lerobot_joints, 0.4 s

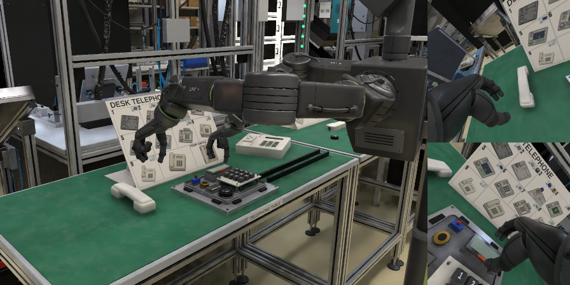R joints 95 -4 -109 85 60 -81 107, 523 100 89, 1 -3 -100, 98 -21 1, 46, tips 13 10 105, 20 69 106, 5 68 106, -8 34 55, -18 33 50. L joints 120 74 -124 104 69 -58 52, 542 399 171, -1 -2 -100, -97 -26 1, 31, tips 13 -17 104, 20 -61 105, 5 -62 105, -8 -34 56, -18 -33 50. Torso joints 759. Base. Camera -105 1139 506, 51 -81 -29, -85 -53 0
{"right_j1.pos": 95.1, "right_j2.pos": -3.6, "right_j3.pos": -109.0, "right_j4.pos": 84.7, "right_j5.pos": 59.6, "right_j6.pos": -81.3, "right_j7.pos": 107.5, "right_grip.pos": 57, "right_thumb_x.pos": 13.0, "right_thumb_y.pos": 9.6, "right_thumb_z.pos": 104.6, "right_index_x.pos": 20.1, "right_index_y.pos": 68.5, "right_index_z.pos": 105.5, "right_middle_x.pos": 5.4, "right_middle_y.pos": 68.3, "right_middle_z.pos": 105.6, "right_ring_x.pos": -8.2, "right_ring_y.pos": 34.2, "right_ring_z.pos": 54.9, "right_little_x.pos": -17.5, "right_little_y.pos": 32.6, "right_little_z.pos": 49.7, "left_j1.pos": 120.5, "left_j2.pos": 73.6, "left_j3.pos": -124.1, "left_j4.pos": 104.2, "left_j5.pos": 69.4, "left_j6.pos": -57.6, "left_j7.pos": 52.4, "left_grip.pos": 39, "left_thumb_x.pos": 12.6, "left_thumb_y.pos": -17.4, "left_thumb_z.pos": 104.4, "left_index_x.pos": 20.2, "left_index_y.pos": -61.3, "left_index_z.pos": 105.3, "left_middle_x.pos": 5.5, "left_middle_y.pos": -61.5, "left_middle_z.pos": 105.3, "left_ring_x.pos": -8.5, "left_ring_y.pos": -33.8, "left_ring_z.pos": 55.5, "left_little_x.pos": -18.3, "left_little_y.pos": -32.6, "left_little_z.pos": 50.3, "t1.pos": 758.5, "forward.pos": 0.0, "left.pos": 0.0, "turn_left.pos": 0.0}

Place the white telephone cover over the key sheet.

{"right_j1.pos": 95.6, "right_j2.pos": -1.1, "right_j3.pos": -109.5, "right_j4.pos": 87.0, "right_j5.pos": 59.1, "right_j6.pos": -80.4, "right_j7.pos": 106.9, "right_grip.pos": 57, "right_thumb_x.pos": 13.0, "right_thumb_y.pos": 9.5, "right_thumb_z.pos": 104.6, "right_index_x.pos": 20.1, "right_index_y.pos": 68.2, "right_index_z.pos": 105.5, "right_middle_x.pos": 5.4, "right_middle_y.pos": 68.4, "right_middle_z.pos": 105.6, "right_ring_x.pos": -8.2, "right_ring_y.pos": 34.2, "right_ring_z.pos": 55.3, "right_little_x.pos": -17.3, "right_little_y.pos": 32.6, "right_little_z.pos": 49.7, "left_j1.pos": 120.5, "left_j2.pos": 73.6, "left_j3.pos": -124.1, "left_j4.pos": 104.2, "left_j5.pos": 69.4, "left_j6.pos": -57.7, "left_j7.pos": 52.4, "left_grip.pos": 39, "left_thumb_x.pos": 12.7, "left_thumb_y.pos": -17.3, "left_thumb_z.pos": 104.4, "left_index_x.pos": 20.2, "left_index_y.pos": -61.3, "left_index_z.pos": 105.3, "left_middle_x.pos": 5.5, "left_middle_y.pos": -61.6, "left_middle_z.pos": 105.3, "left_ring_x.pos": -8.5, "left_ring_y.pos": -33.8, "left_ring_z.pos": 55.3, "left_little_x.pos": -18.2, "left_little_y.pos": -32.5, "left_little_z.pos": 50.3, "t1.pos": 758.3, "forward.pos": -0.1, "left.pos": 0.0, "turn_left.pos": 0.0}
